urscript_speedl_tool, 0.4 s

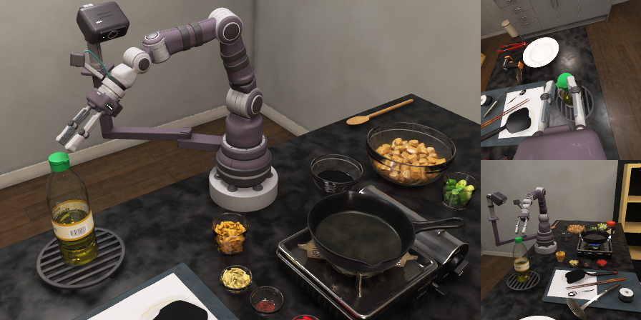R -305 472 781, -61 57 -55, -67 0 74, 22. Camera 765, 0 55 84, 100 0 0

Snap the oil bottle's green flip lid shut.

speedl(in_tool([-0.007, 0.005, -0.074, 0.01, 0.00, 0.01]), a=5)
rq_move(45)
